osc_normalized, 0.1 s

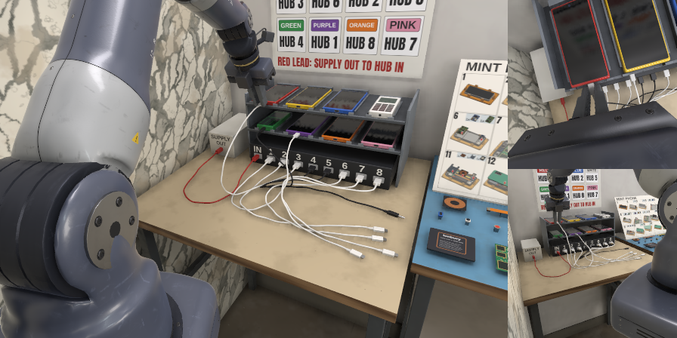R 696 -137 193, 38 -18 -91, -42 -91 0, 11. Base. Camera -161 -203 471, 87 10 -49, 7 -100 -7

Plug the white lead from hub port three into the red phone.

[-0.002, 0.002, 0.000, 0.000, 0.000, 0.000, 0.99, 0.000, 0.000, 0.000]
